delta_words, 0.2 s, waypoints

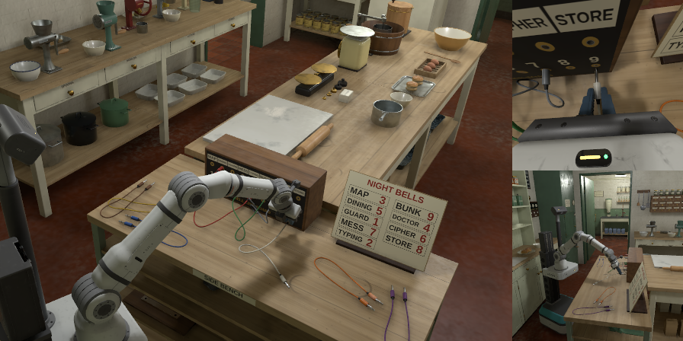R 193 1219 1571, 25 87 42, 85 1 -53, 13. Base. Camera 1297, 3 54 84, 100 -6 0

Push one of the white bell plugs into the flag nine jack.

R right 5 down 1 away 8 close 13
